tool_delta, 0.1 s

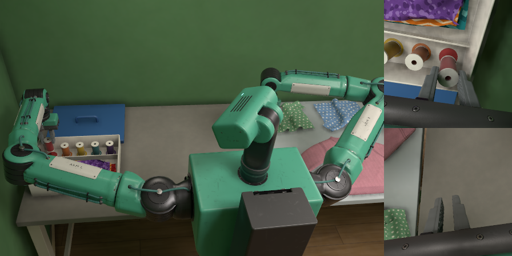R 313 933 1106, 0 100 0, -89 0 -46, 15. L -525 1045 1097, 0 100 1, -99 0 -11, 30. Base. Camera 1136, 3 66 75, 100 -5 0

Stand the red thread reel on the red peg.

R500500500 L500500512500500500496 B500500500
